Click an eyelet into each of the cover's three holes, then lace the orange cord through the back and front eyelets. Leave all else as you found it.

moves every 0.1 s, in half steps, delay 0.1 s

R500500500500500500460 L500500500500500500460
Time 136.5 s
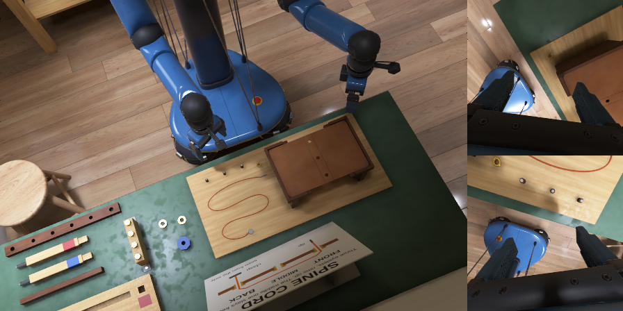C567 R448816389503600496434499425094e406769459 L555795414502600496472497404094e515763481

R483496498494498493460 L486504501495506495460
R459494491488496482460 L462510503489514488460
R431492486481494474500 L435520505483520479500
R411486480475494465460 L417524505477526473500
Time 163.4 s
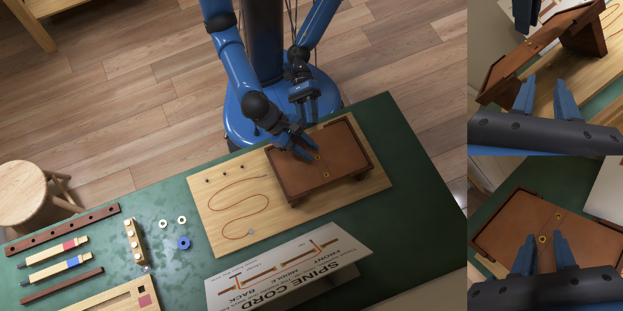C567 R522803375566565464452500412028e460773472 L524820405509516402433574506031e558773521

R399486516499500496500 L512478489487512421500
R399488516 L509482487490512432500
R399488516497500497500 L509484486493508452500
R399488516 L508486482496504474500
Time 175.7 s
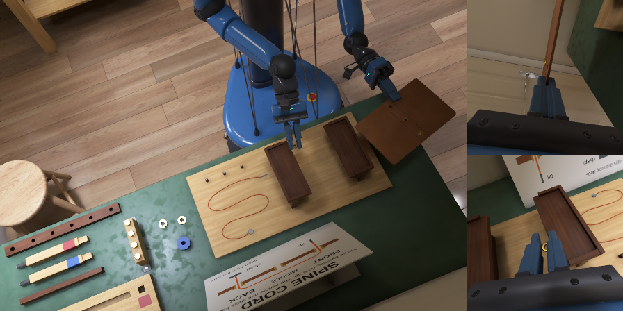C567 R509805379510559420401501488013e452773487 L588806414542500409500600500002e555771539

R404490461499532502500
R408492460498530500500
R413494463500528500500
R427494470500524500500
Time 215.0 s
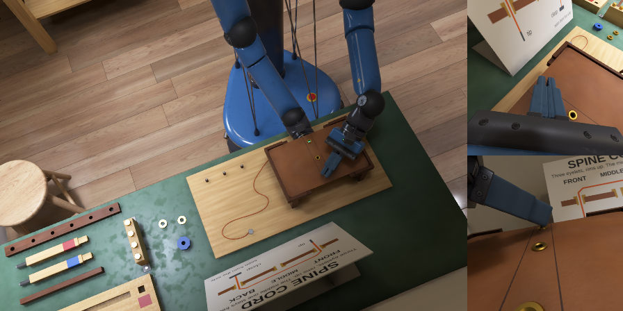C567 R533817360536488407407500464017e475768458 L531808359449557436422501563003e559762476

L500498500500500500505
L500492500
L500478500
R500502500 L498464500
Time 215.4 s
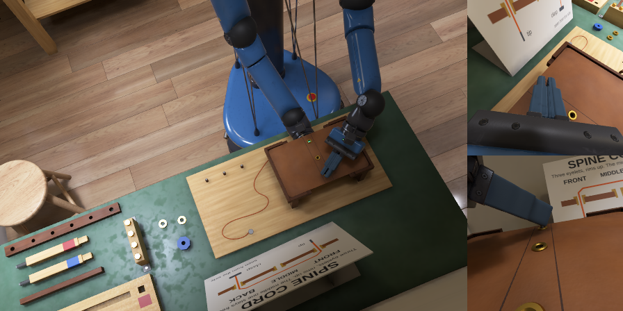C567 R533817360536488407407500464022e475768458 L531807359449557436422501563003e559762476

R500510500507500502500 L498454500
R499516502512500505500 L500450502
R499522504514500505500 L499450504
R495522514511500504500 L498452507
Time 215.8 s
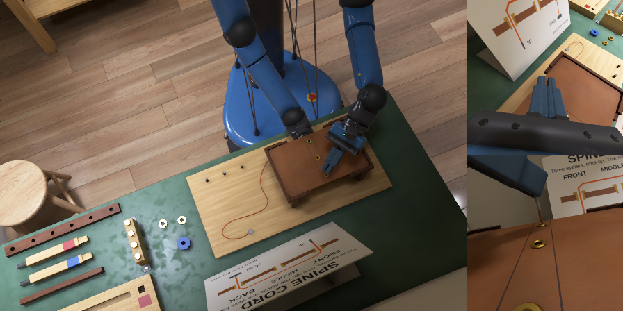C567 R533819360536493407407500464022e474769460 L531798359449557436422501563003e559762477

R488512534 L494456516
R479502557 L490462525
R471498575 L486468534
R467498584500500500500 L485474539
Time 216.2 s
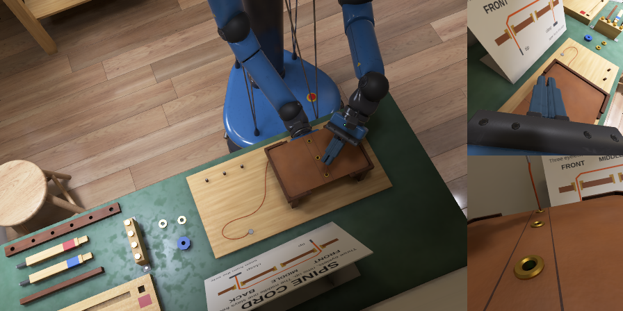C567 R531822367536498407407500464022e469771467 L530789363449557436422500563003e558764480

R466498588 L484482543
R465498586 L482488543
R467500584 L482492543
R471498575 L482492543
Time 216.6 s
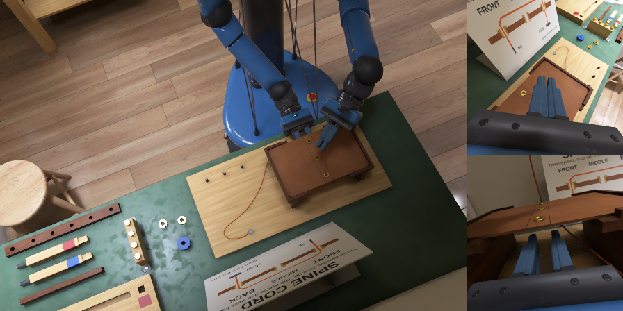C567 R523822386536499407407500464022e455773482 L527785372449557436422501563003e557767488

R480494554 L484492545
R489492529497500505500 L484492543
R492490510491504514500 L485494539
R491486498487506530500 L489496529
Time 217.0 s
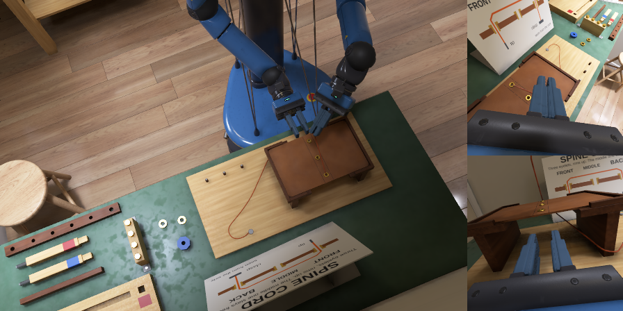C567 R518821398536499407407499464022e446772488 L523783382449557436422501563003e556770496

R487484491482506552500 L495498515
R483482490477506569500
R483478490475506578500
R484474492474506582500
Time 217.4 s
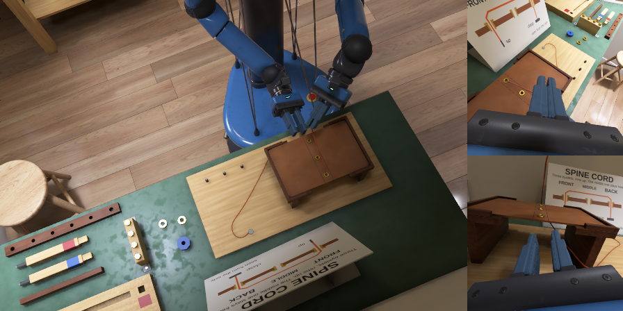C567 R516818397532498405413461471022e444772490 L522782386449557436422501563003e556771500

R484472492474506582500
R490468492474504582500
R492466492474504582500
R494466493474502582500
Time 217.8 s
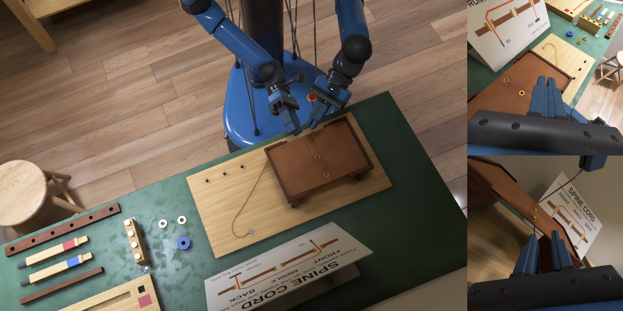C567 R513811395529499404453413486022e441771493 L521782386449557436422501563003e556771500

R499466494476502582500
R503464495474500582500
R507464496474498582500
R509466496474498582500
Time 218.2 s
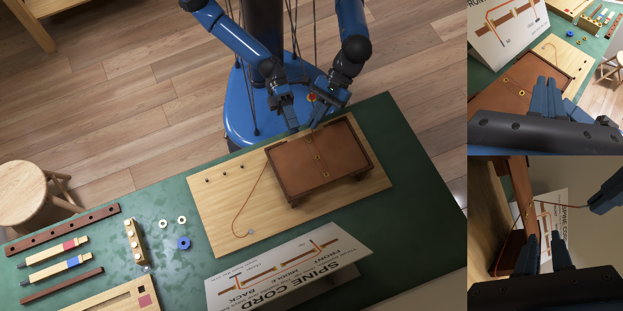C567 R512804393528499404513401504022e439770495 L522782386449557436422501563003e556771500

R514468497474498582500
R516468498472498583500
R518470498471496583500
R520474499472494581500
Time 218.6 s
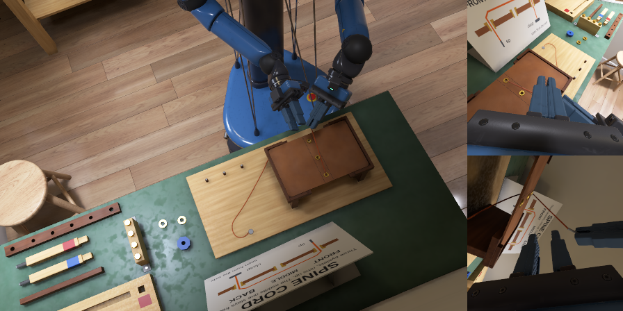C567 R515797393530499405568430522022e438770496 L522782386449557436422501563003e556771500

R521480501473494576500
R521484501477494567500
R516488500482496552500
R511492502488498534500
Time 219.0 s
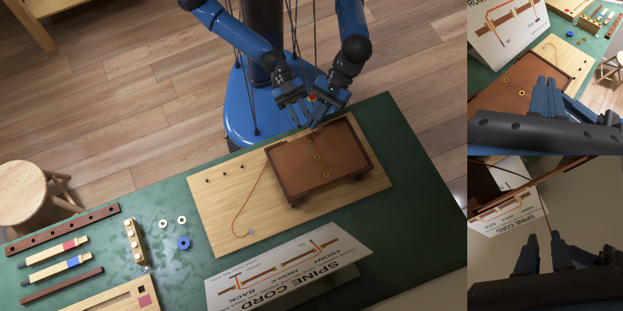C567 R519792393535499406592483535022e439770495 L522782386449557436422501563003e556771500

R504496501494500516500
R500500500499500504500
hold
hold
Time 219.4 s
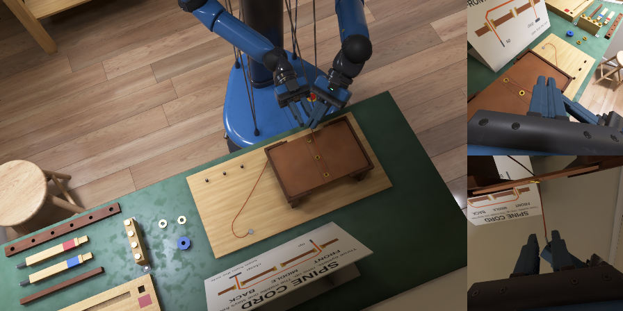C567 R521791393536500407593500536022e439770495 L522782386449557436422501563003e556771500

R505498486496500499500
R511496471491500496500
R515494468493500496500
R512496472495500497500
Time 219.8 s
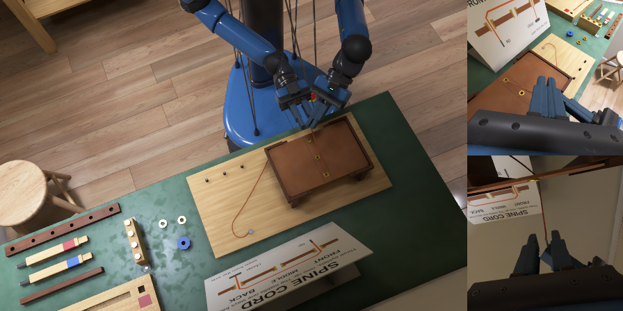C567 R522791390536496407593500536022e442771493 L521782386449557436422501563003e556771500

R506498484
hold
hold
hold
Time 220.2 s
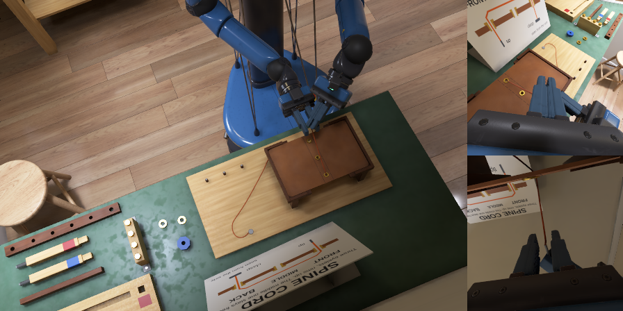C567 R524790386536494407593500536022e445772491 L522782385449557436422501563003e556771500

R500500500
hold
R500500500500500500496
R500498500
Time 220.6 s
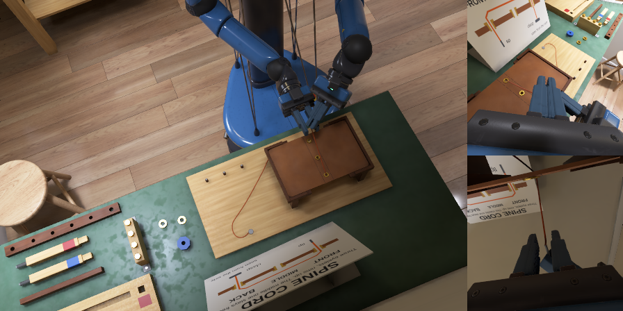C567 R523790386536494407593500536022e445772491 L522782386449557436422501563003e556771500

hold
R500500500500500500496
R500500500
R500500500500500500496
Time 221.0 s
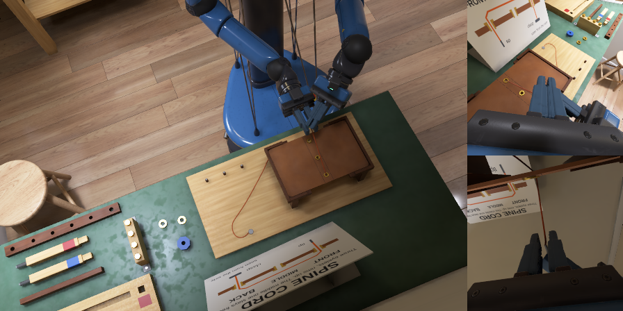C567 R523790386536494407593500536015e445772491 L521782386449557436422501563003e556771500

hold
R500500500500500500497
hold
R500498500500500500497
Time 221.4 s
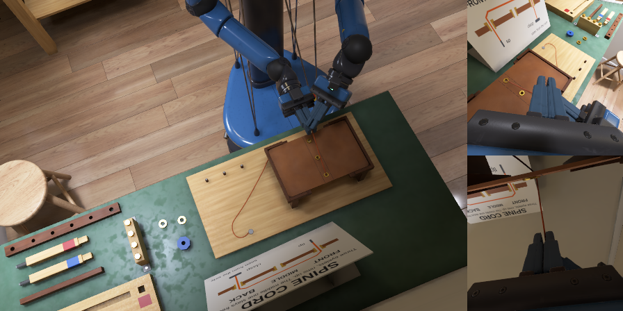C567 R523790386536494407593500536006e445772491 L522782386449557436422501563003e556771500

hold
L500500500
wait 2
R500500500498500500505
L500500500500500500519
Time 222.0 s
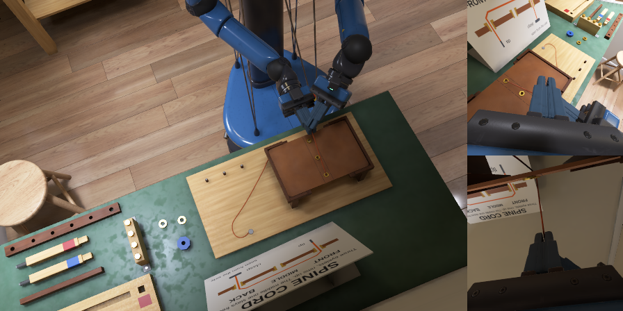C567 R523790386536494407593500536003e445772491 L521782385449557436422501563003e556771500

hold
hold
hold
hold
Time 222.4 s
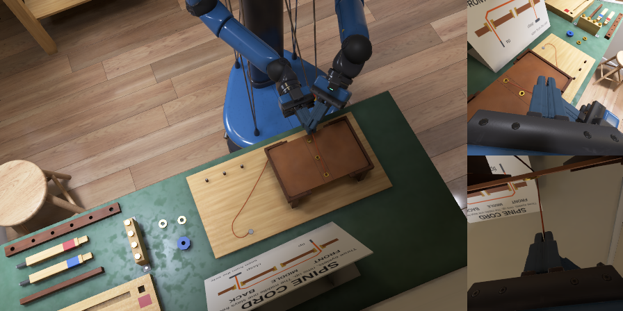C567 R523791385536493407593500536003e445772491 L521782385449557436422501563007e556771500

hold
L503494505500502500500
L512482518500508502500
R500500502505498488500 L526480525499512502500
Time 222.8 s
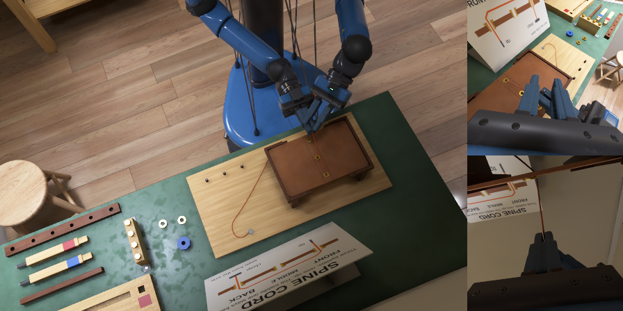C567 R523790385536493407593500536003e445772491 L522782386448557436423501563022e556771500

R501504506514496466500 L541490527497514503500
R504506509526494444500 L556504528497516505500
R507508511534492426500 L568516527497516505500
R507508511537492413500 L574524525497514503500
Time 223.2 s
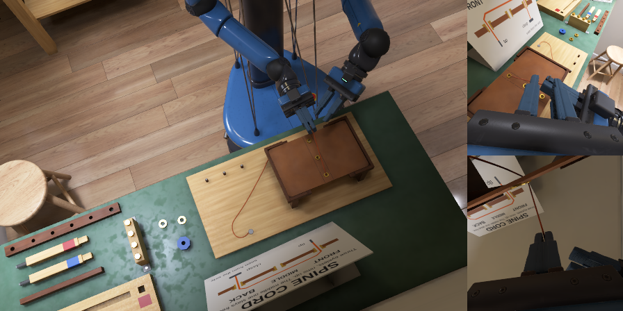C567 R524791387537494407589474537003e445772492 L530780392440554441430500571022e559771502

R505508511540492408500 L572528524
R503506512542492408500 L563524522
R502504510542494408500 L549518517
R501504506542496408500 L531510511
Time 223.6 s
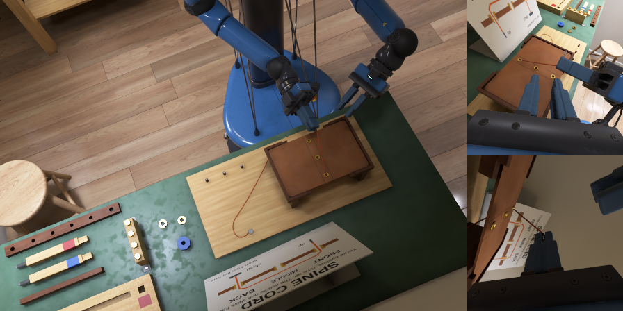C567 R525793389539496408548415524003e443772492 L546785397436553444434500575022e562772505

R500504502542496408500 L514504505
R498504500540496408500
R498504499540498408500
R497506495541498406500
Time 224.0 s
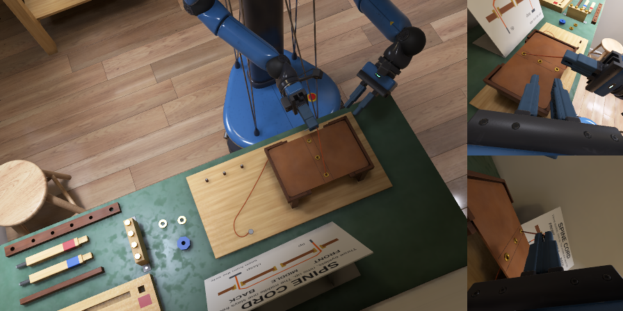C567 R525794390540497408480402495003e443771492 L550787398436553444434500575022e562772505

R494506493541500406500
R494506493542500408500
R494508493540500410500
R492510492536502417500
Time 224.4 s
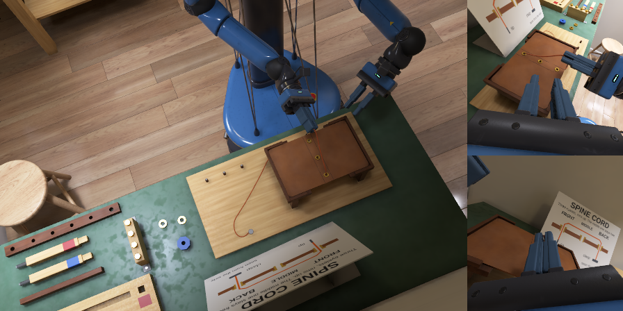C567 R524795388538498408423445469003e444772492 L550787398436553444434500575022e562772505

R492510494529502433500
R495514495520502454500
R499522496511502477500
R500522498
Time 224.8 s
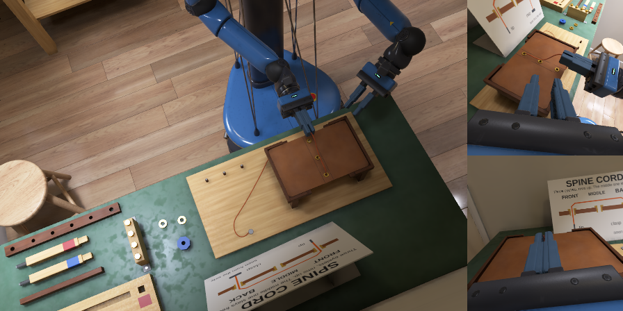C567 R523798387536499407407497464003e445772491 L550787398436553444434500575022e562772505

R500512500
hold
hold
hold
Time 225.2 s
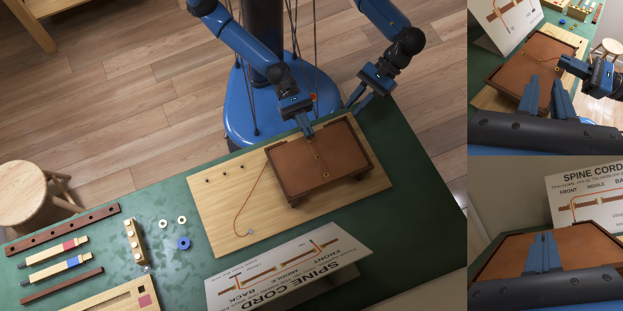C567 R523801387536500407407500464003e446772491 L550787398436553444434500575022e562772505

hold
hold
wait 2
R500506500
R500514502
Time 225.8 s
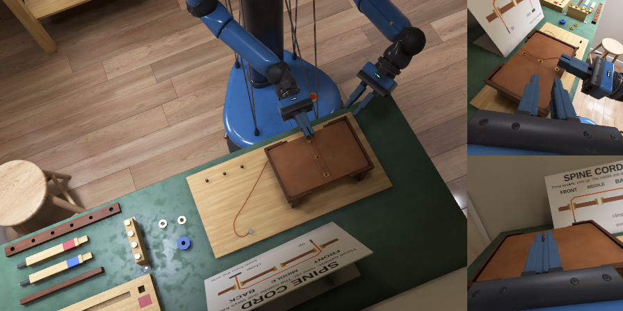C567 R523801387536500407407500464003e446772491 L550787398436553444434500575022e562772505

R500514502
R500512500
R500512500
R500514500
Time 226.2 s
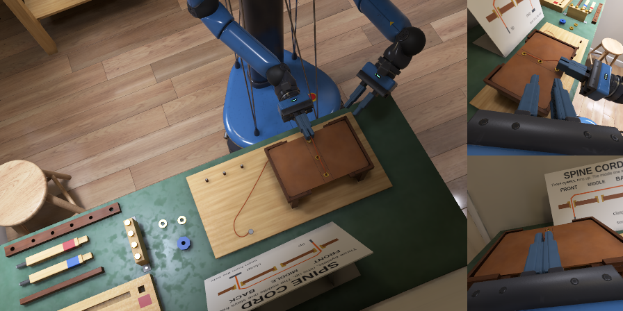C567 R523804387536500407407500464003e446772490 L550787398436553444434500575022e562772505

R500514500
R500512500
R500508500
hold
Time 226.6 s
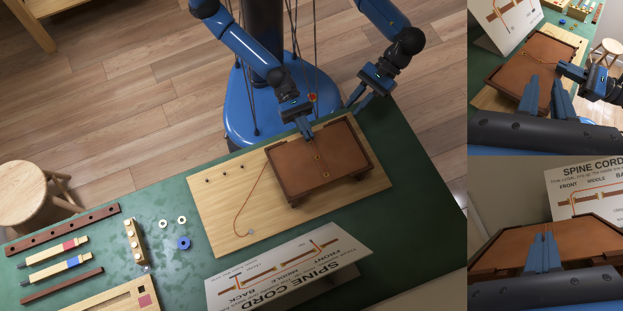C567 R523807387536500407407500464003e447772489 L550787398436553444434500575022e562772505

hold
hold
hold
R498500500500500500523
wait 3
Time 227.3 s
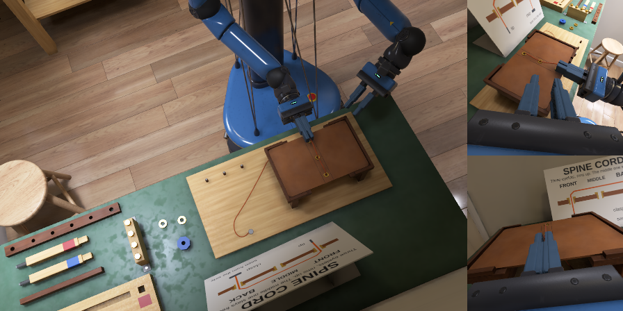C567 R523807387536500407407500464003e448772489 L550787398436553444434500575022e562772505

hold
hold
hold
hold
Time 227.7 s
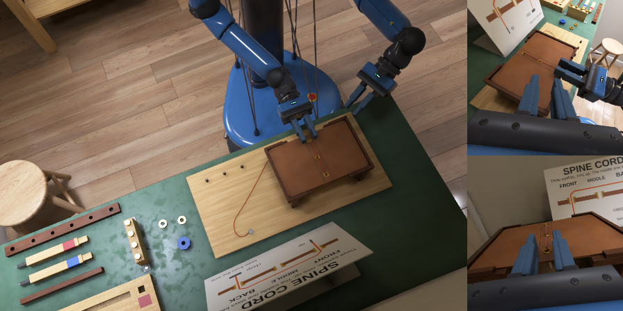C567 R523807387536500407407500464026e448772489 L550787398436553444434500575022e562772505

hold
hold
R498498509
R489498531
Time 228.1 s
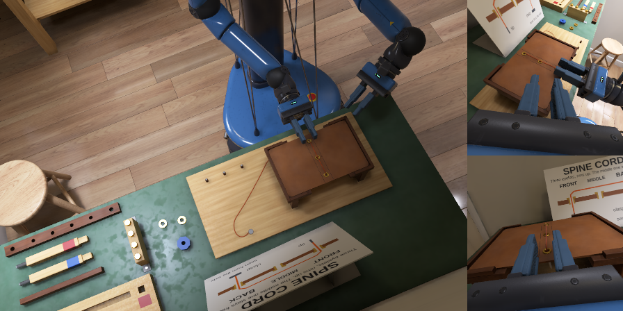C567 R523807387536500407407500464026e448772489 L550787398436553444434500575022e562772505

R482502545
R483514541
R490528525
R498544509
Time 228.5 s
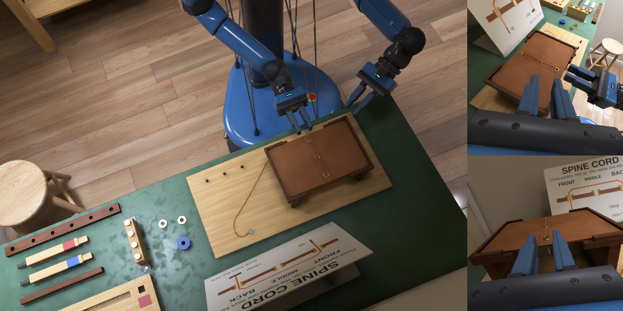C567 R519809395536500407407500464026e442771492 L550787398436553444434500575022e562772505

R504548491
R512534472502498500500
R515516461 L500500500
R516506457
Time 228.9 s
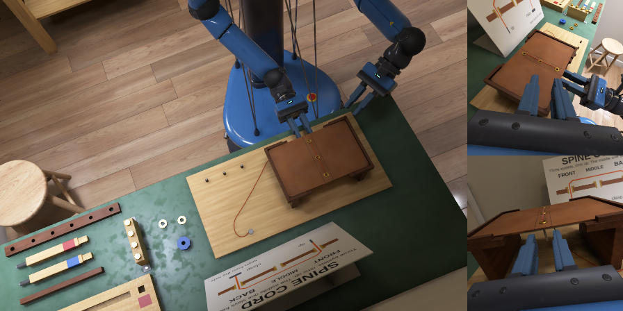C567 R521818392537500407407500463026e447772488 L550787398436553444434500575022e562772505

R512502464
R506500482
R501498496
hold
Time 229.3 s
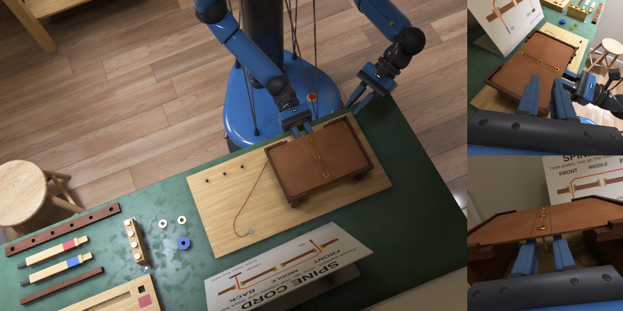C567 R523818386537500407407500463026e452773485 L550787398436553444434500575022e562772505

hold
hold
R500500500500500500497
hold
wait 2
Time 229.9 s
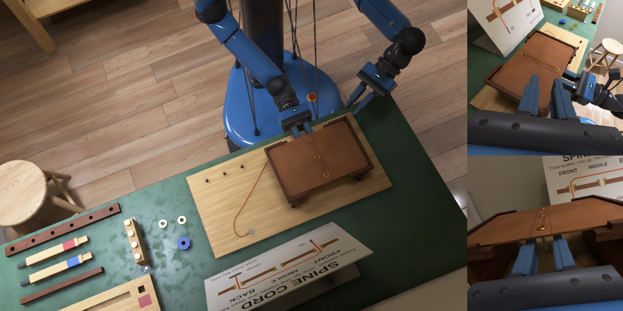C567 R523818386537500407407500463024e452773485 L550787398436553444434500575022e562772505

R500500500500500500497
hold
R500498500500500500497
hold
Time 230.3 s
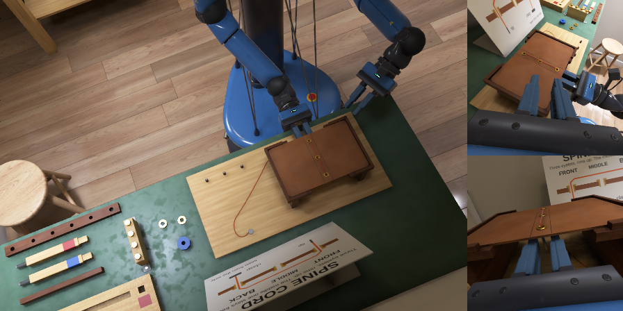C567 R523818386537500407407500463017e453773485 L550787398436553444434500575022e562772505

R500500500500500500497
hold
R500500500500500500497
hold
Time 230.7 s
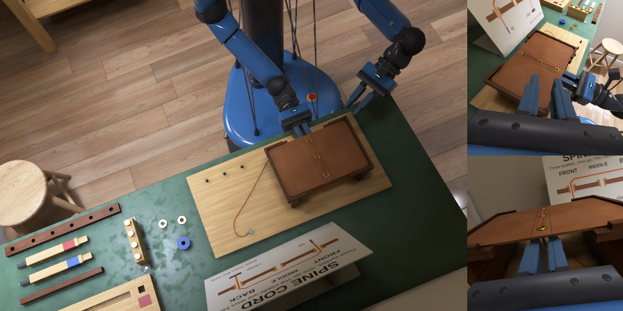C567 R523818386537500407407500463011e453773485 L550787398436553444434500575022e562772505

R500500502500500500497
hold
R500498500500500500497
hold
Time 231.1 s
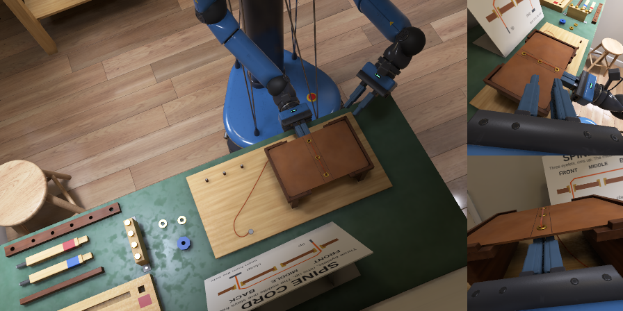C567 R523818386537500407407500463003e452773485 L550787398436553444434500575022e562772505

R500500500
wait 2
R500498500500500500506
hold
R499504502502500501500
R496520509512502505500
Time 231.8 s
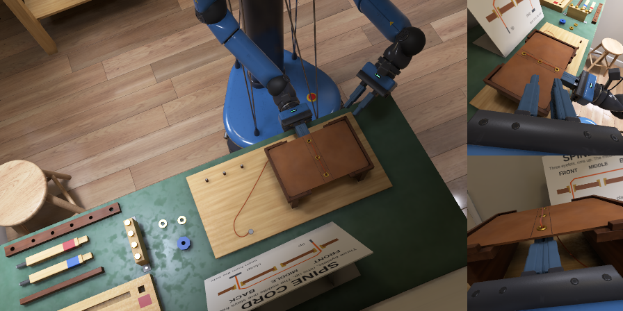C567 R523818386537501407407500463003e452773485 L550787398436553444434500575022e562772505

R494532516518502508500
R493534522523500509500
R490532525525500510500
R489526529525500510500
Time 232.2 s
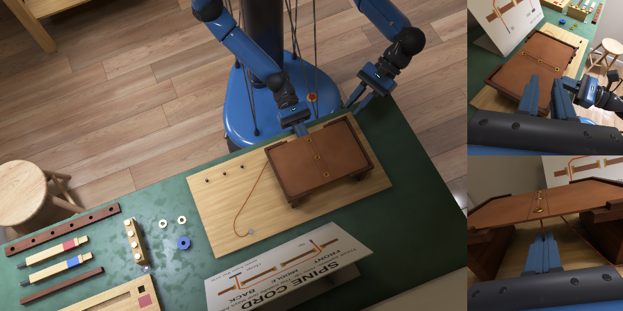C567 R522825390535516408407500464003e450773487 L550787398436553444434500575022e562772505

R488522534523500509500
R488520534523500509500
R488518534523500509500
R489516531522500507500
